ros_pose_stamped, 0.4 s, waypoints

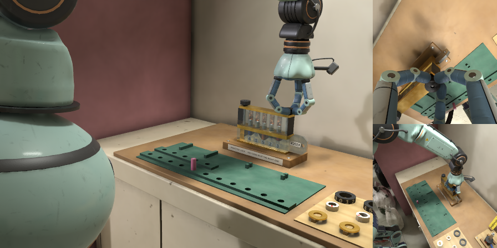R 558 -96 121, -1 1 -100, -97 -23 1, 14, tips 0 -17 130, 11 1 129, -5 16 129. Base. Camera -265 -565 341, 68 69 -26, 71 -70 1
pose: {position: {x: 0.5580, y: -0.0965, z: 0.1205}, orientation: {x: 0.785, y: -0.620, z: -0.005, w: 0.001}}
gripper: {position: 0.0137}
thumb: {thumb_x: 0.0000, thumb_y: -0.0167, thumb_z: 0.1303}
index: {index_x: 0.0108, index_y: 0.0014, index_z: 0.1292}
middle: {middle_x: -0.0046, middle_y: 0.0164, middle_z: 0.1293}
base: {forward: 0.0000, left: 0.0000, turn_left: 0.000}

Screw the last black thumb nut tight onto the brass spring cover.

pose: {position: {x: 0.5562, y: -0.0893, z: 0.1233}, orientation: {x: 0.715, y: -0.699, z: -0.003, w: 0.001}}
gripper: {position: 0.0000}
thumb: {thumb_x: 0.0000, thumb_y: -0.0011, thumb_z: 0.1191}
index: {index_x: -0.0078, index_y: -0.0042, index_z: 0.1125}
middle: {middle_x: 0.0086, middle_y: -0.0044, middle_z: 0.1116}
base: {forward: -0.0004, left: 0.0003, turn_left: 0.001}
